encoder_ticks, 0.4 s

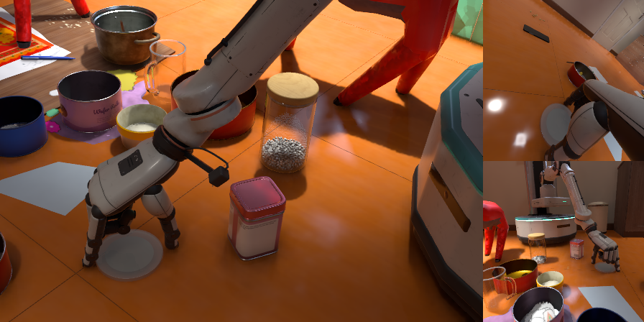R joints 11 85 61 -83 -16 72, 794 -70 20, 0 0 -100, 98 21 0, 81, tips 21 -4 177, 22 133 180, 9 62 106, -14 57 93, -30 56 85. Torso joints 18. Camera 734 583 713, -14 -78 -61, -99 13 7
2175,3017,2739,1109,1866,2862,81,21,-4,177,22,133,180,9,62,106,-14,57,93,-30,56,85,18

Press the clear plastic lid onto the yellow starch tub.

2174,3020,2737,1108,1867,2863,61,22,1,178,22,135,179,9,61,97,-14,57,87,-29,57,78,18
